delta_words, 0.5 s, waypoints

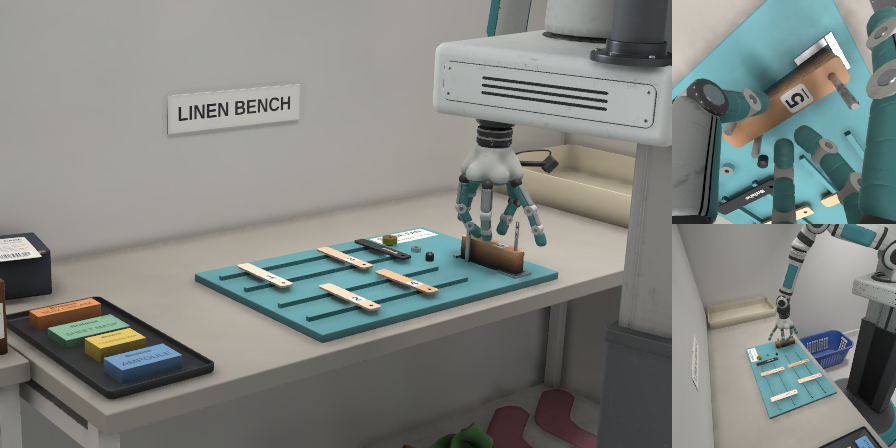R 276 516 1847, 0 100 0, -78 0 -62, 28, tips 0 -33 147, 92 -30 144, 11 13 147, -10 13 146, -92 -30 144. Camera 596, 1 27 96, 100 -3 0

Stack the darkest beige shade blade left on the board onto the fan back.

R left 70 up 16 near 57 tipaway 0 open 13t500502500i519493486m506509500r495508500l481494486
